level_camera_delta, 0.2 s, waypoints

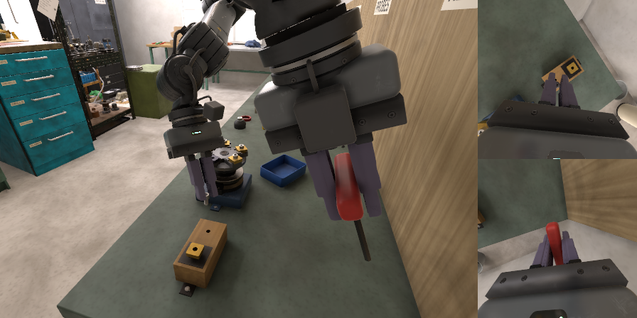R 106 145 181, 39 91 -10, 87 -41 -27, 21. L -57 280 368, 23 88 -42, -88 0 -48, 12. Base. Camera 424, 1 50 87, 100 -1 0

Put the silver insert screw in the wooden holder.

R500500501500500500479 L501534495499500500488 B500500500
